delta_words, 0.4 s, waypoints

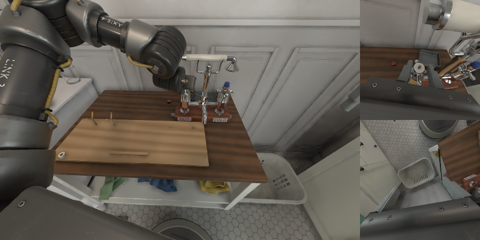R 462 186 226, 0 100 0, -96 0 28, 110. L 24 270 505, 25 53 81, 95 0 -30, 38. Base. Head 16 44. Camera 458, 0 70 72, 100 0 0

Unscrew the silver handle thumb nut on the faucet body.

R left 1 away 1 tipaway 0 L down 2 away 1 tipnear 1 cw 13 B500500500
